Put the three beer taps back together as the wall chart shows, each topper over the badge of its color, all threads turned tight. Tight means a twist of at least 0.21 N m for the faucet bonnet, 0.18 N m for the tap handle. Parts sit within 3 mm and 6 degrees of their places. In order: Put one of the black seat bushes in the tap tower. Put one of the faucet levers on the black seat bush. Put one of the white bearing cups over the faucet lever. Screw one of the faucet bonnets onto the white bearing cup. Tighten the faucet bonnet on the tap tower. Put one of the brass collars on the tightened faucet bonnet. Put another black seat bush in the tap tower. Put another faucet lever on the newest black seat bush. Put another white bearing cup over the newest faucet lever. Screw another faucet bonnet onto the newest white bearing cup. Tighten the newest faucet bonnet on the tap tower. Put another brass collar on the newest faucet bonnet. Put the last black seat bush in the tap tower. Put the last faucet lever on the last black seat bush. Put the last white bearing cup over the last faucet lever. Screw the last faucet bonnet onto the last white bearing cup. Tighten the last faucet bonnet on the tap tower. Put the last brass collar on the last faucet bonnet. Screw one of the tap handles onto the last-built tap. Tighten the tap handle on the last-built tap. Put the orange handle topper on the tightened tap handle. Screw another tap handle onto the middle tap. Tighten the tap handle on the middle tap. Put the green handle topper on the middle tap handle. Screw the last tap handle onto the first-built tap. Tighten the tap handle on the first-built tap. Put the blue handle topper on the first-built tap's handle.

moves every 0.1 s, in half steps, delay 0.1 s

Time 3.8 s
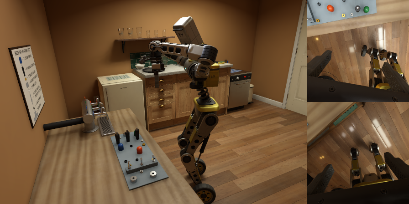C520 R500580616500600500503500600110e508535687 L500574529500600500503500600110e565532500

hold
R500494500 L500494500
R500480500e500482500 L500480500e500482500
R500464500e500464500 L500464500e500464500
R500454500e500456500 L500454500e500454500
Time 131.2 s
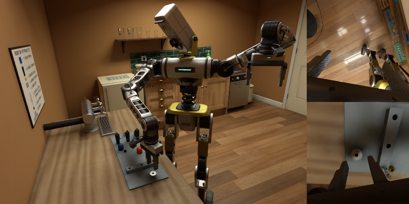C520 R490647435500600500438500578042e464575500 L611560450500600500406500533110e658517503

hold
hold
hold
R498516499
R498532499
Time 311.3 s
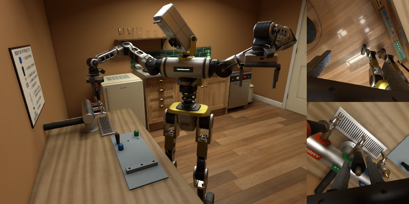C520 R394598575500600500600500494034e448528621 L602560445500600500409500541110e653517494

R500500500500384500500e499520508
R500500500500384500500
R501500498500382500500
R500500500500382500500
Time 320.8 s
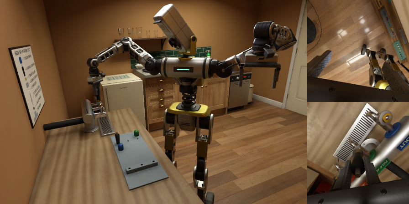C520 R395599575501600500446500416026e448517615 L602560445500600500409500541110e653517494

R496500499499618502500e501474479
R496500499500618500500
R497500501500618500500
R497500501499618502500
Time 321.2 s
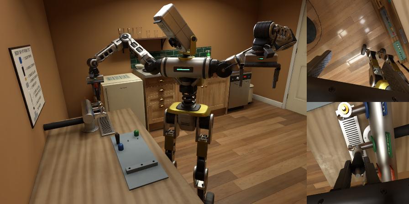C520 R395599575500600500401500489026e449511609 L602560445500600500409500541110e653517494

R497500501502610501500
R497500501502568501500
hold
R498500499500504500500
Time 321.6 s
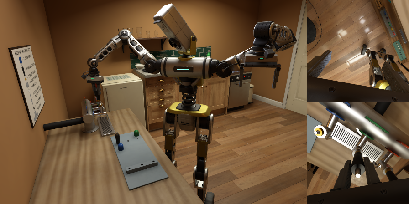C520 R395599575500600500409500540026e449506604 L602560445500600500409500541110e653517494

hold
hold
R500500500499498502510
R499500502500498500508
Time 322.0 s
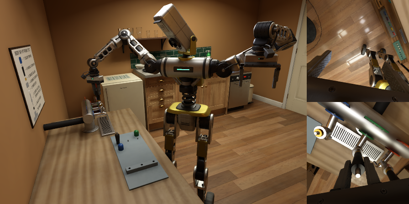C520 R395599575500600500409500541026e449506604 L602560445500600500409500541110e653517494

R499500502500500500500
hold
R501500498500492500500
R501500498500452500500e499518521
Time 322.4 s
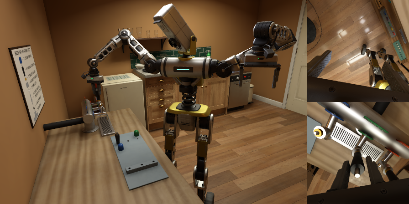C520 R395599575500600500408500539034e449506604 L602560445500600500409500541110e653517494

R500500500500408500500
R499500502500390500500
R500500500500386500500
R500500500500386500500
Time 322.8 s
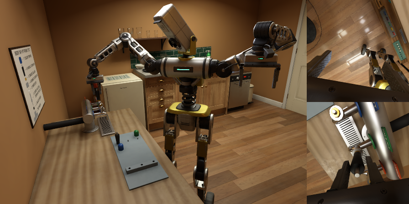C520 R394599575500600500407500463034e449513611 L602560445500600500409500541110e653517494

R500502500500386500500
R500500500499386502500e499530525
R500500500499386502500
R500500500502386501500
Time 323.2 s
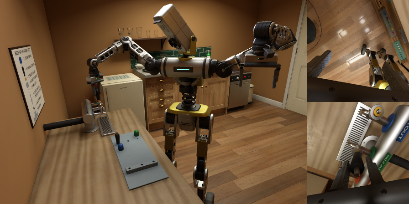C520 R394599575500600499468499405034e448519617 L602559445500600500409500541110e653517494

R500500500502386501500
R500500500500386500500
R502500501500386500500
R500500500500386500500e497528514
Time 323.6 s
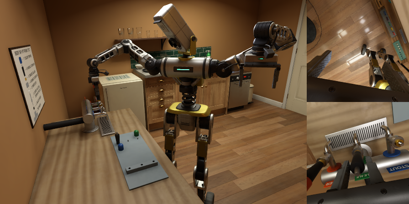C520 R394599575500600500552500414034e448523619 L602560445500600500409500541110e653517494

R500502500500386500500
R500502500500386500500
R500500500500386500500
R500500500500386500500
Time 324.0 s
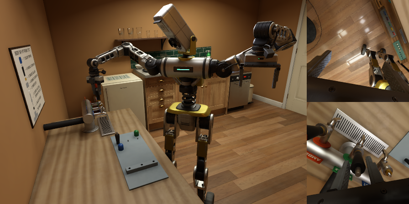C520 R395599575500600500599500484034e448528622 L602560445500600500409500541110e653517494

R500500500500386500500
R500500500500386500500e499520508
R500500500500386500500
R500500500500386500500
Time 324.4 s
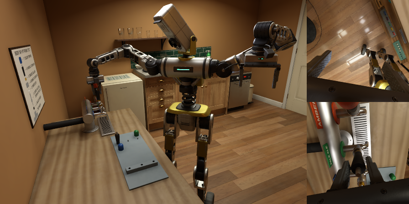C520 R394599575500600500576500565034e447532623 L602560445500600500409500541110e653517494

R500500500500394500500
R500500500500434500500
R500500500500476500500
hold
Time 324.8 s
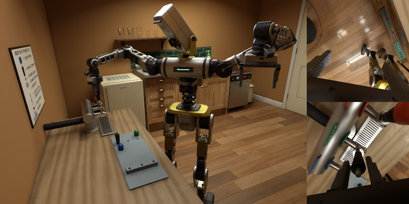C520 R395599575500600500534500594034e447533623 L602560445500600500409500541110e653517494

hold
R500500500500502500466
hold
hold
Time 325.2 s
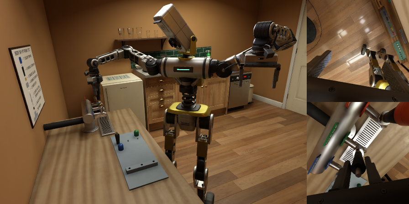C520 R395599575500600499534501594026e447533624 L602560445500600500409500541110e653517494

hold
R498500499502508501500
R498500499500548500500
R500500500500590500500e499496497
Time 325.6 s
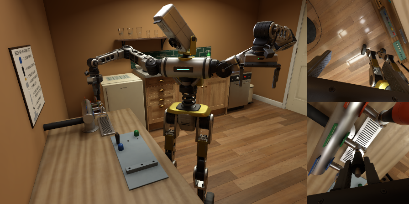C520 R395599575500600500548501588026e447533623 L602560445500600500409500541110e653517494

R501500498500608500500
R499500497500612500500
R499500497501614498500
R499500497500612500500
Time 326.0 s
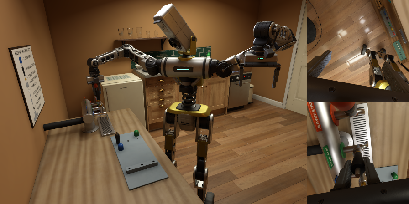C520 R395599575500600500597500522026e447530622 L602560445500600500409500541110e653517494

R499500497500612500500e501490496
R499500497498614499500
R499500497498614499500
R499500497500612500500
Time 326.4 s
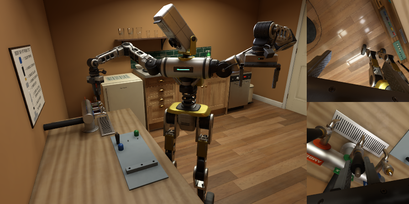C520 R395599575500600500581500441026e448526621 L602560445500600500409500541110e653517494

R499500497498612499500
R499500497498614499500
R499500497500614500500
R497500497498612499500e500482489
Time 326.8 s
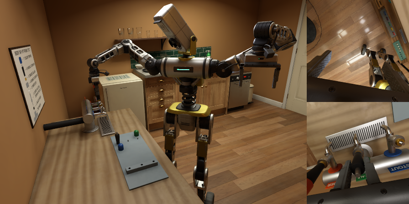C520 R395599575500600501508501400026e448521618 L602560445500600500409500541110e653517494

R496500499498612499500
R496500499498614499500
R498500499499614502500
R496500499499612502500e503476480
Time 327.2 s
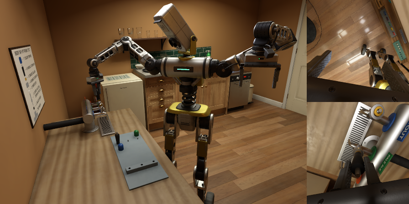C520 R395599575500600500430500429026e448516614 L602560445500600500409500541110e653517494

R496500499500612500500
R498500499499614502500
R498500499499614502500
R498500499500608500500e500474472
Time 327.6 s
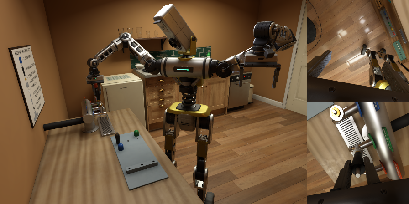C520 R395599575500600500400500507026e449510608 L602560445500600500409500541110e653517494

R498500499500580500500
R498500499500548500500
R498500499502524501500
hold
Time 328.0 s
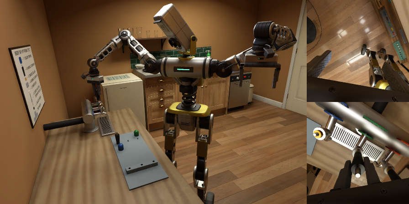C520 R395599575500600500411500546026e449507605 L602560445500600500409500541110e653517494

hold
R498500499500500500511
hold
hold
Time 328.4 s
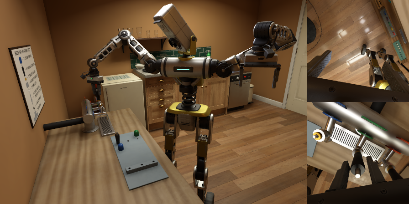C520 R394599575500600500412501548037e449507604 L602560445500600500409500541110e653517494

hold
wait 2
R500484500500456500500
R500464500500412500500
R503432497500398500500
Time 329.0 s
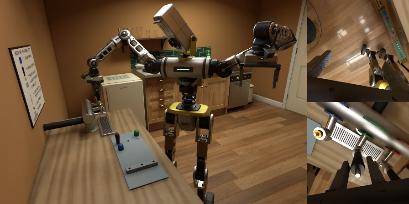C520 R394598575500600500406500535037e449507606 L602560445500600500409500541110e653517494

R511416489500398500500e526506533
R538452456500396500500e516510527
R564506426500396500503e497516514
R576546417500396500500e483522506
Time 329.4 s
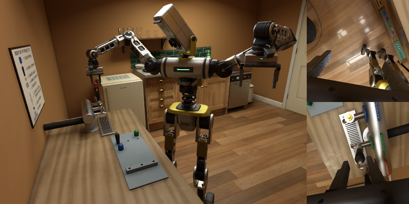C520 R400585568500600500413500450038e453510613 L602559445500600500409500541110e653517494

R580568423500398500500e472530500
R581578432500398500500
R581582438500398500503
R583584443499398497500
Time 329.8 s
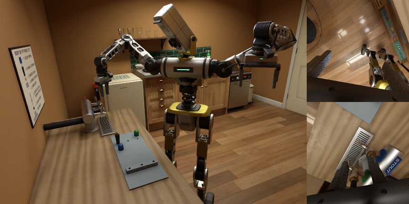C520 R418600552499600501475500403043e445517611 L602560445500600500409500541110e653517494

R585586449499398497500
R585588455500398500500
R586588457500398500500
R587588462498398499500
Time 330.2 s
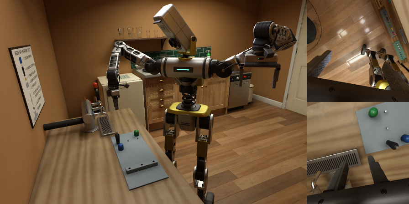C520 R437619541500600501552501414043e432532603 L602560445500600500409500541110e653517494

R587586466498406499500
R583580471500442500500
R575570477
R556550487
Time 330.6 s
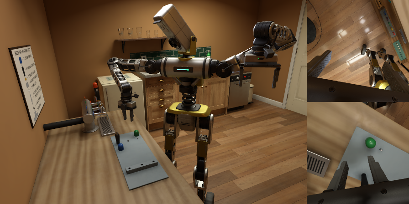C520 R453635535500600501589500454043e425556596 L602560445500600500409500541110e653517494

R534530494
R515514499
hold
R500500500
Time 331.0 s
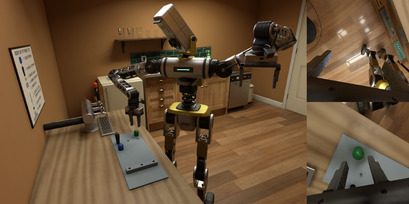C520 R462643533500600500589500454043e426572593 L602560445500600500409500541110e653517494

hold
R500504500
R500520500
R501538498
R503552499
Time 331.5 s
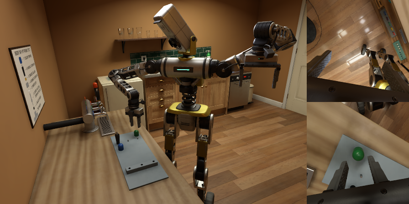C520 R462646533500600500589500454043e427574593 L602560445500600500409500541110e653517494

R500556500e506526496
R500550500
R501538498
R500520500
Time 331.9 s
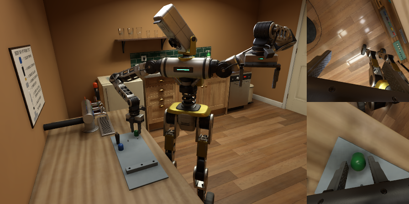C520 R462657533500600500589500454043e428579592 L602560445500600500409500541110e653517494

R500506500
hold
hold
R500500500498500499460
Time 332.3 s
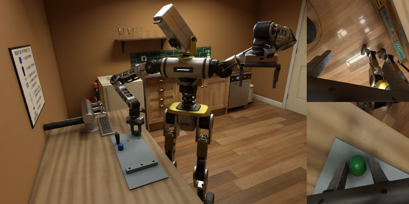C520 R462659533500600500589500454043e429581592 L602560445500600500409500541110e653517494

R500500500498500499460
R499498502500500500464
hold
R500500500
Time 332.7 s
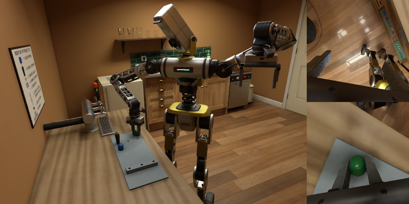C520 R462659533500600500589500454031e428580592 L602560445500600500409500541110e653517494

hold
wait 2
R496484500
R489466502
R470440506
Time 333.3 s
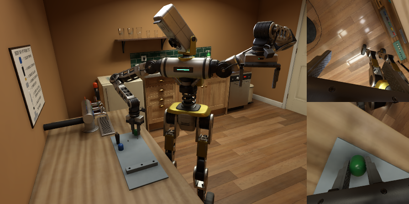C520 R461656533500600500589500454031e428577593 L602560445500600500409500541110e653517494

R452418510
R441402516
R433394520
R430394523
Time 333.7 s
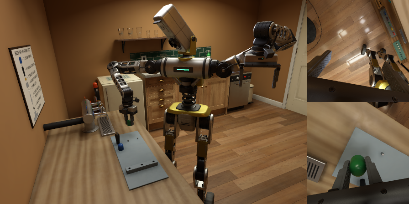C520 R450638536500600500589500454031e425558596 L602560445500600500409500541110e653517494

R428396529
R425398534e560386539
R424402538500494500500e563424549
R430412540500464500500e555458548
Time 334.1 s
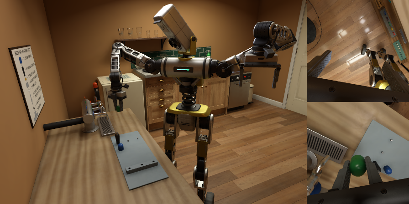C520 R432612543500600499590500456031e438523607 L602560445500600500409500541110e653517494

R437422538502432501500e542480541
R436428540502416501500
R434430546502410501500
R432432551500410500500
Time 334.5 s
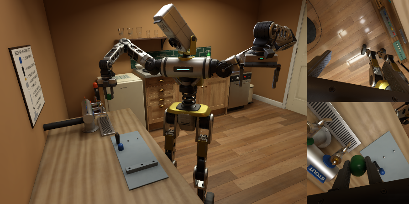C520 R417595552500600499599500512031e447521616 L602560445500600500409500541110e653517494

R432438558500408500500
R430442562502406501500
R430454568502402501500
R435468572502400501500
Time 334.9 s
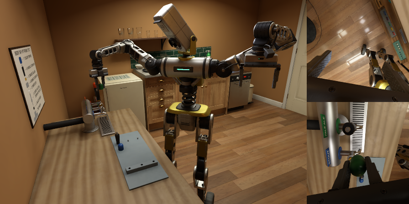C520 R402583566500600499568500574031e449524621 L602560445500600500409500541110e653517494

R451488557501396503500
R472508534501394503500
R487512517502424501500
R496506505500468500500
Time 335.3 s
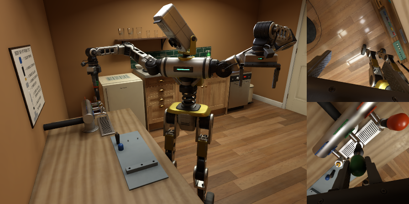C520 R395582575500600500504500600031e449529623 L602560445500600500409500541110e653517494

R500500500500494500500
hold
R500500500
hold
R500504500
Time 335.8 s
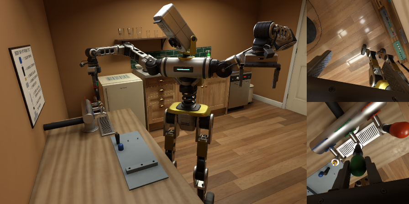C520 R395582575500600500502500600031e449529623 L602560445500600500409500541110e653517494

R500514500
R501524498
R499530497
R500534500
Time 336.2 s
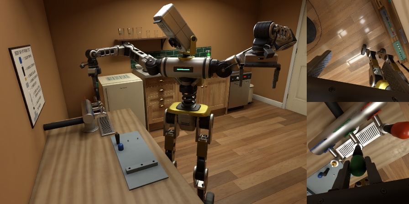C520 R395586575500600500502500600031e449529623 L602560445500600500409500541110e653517494

R500528500
R500520500
R500510500
hold
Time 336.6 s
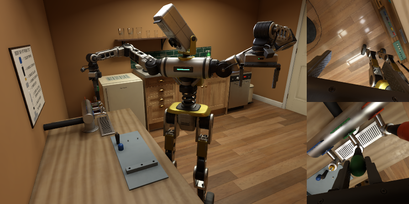C520 R395592575500600500502500600031e448530623 L602560445500600500409500541110e653517494

hold
R500502500500500500511
hold
hold
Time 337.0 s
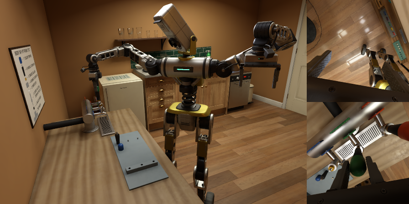C520 R395592575500600500502500600042e448530623 L602560445500600500409500541110e653517494

hold
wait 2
R500484500500494500500
R501466498500488500500
R505442491500486500500
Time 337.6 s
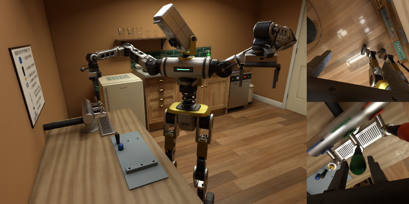C520 R395588575500600500497500600042e449530623 L602560445500600500409500541110e653517494

R513428477500486500500
R535454445500486500500e487502489
R554494411500486500500
R561526399500486500500
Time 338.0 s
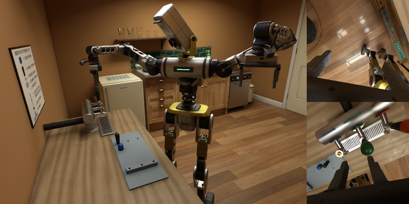C520 R402579563499600500486500599042e446530621 L602560445500600500409500541110e653517494

R560546401501488498497
R558562406500488500497
R554570411498486499500
R552576417498486499500
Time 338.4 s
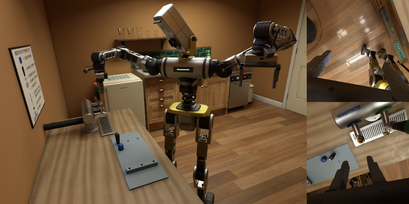C520 R415592543500600500476500597039e436536612 L602560445500600500409500541110e653517494

R549582420500486500500
R548586422500486500500
R545588425498486499500
R544592429498486499500
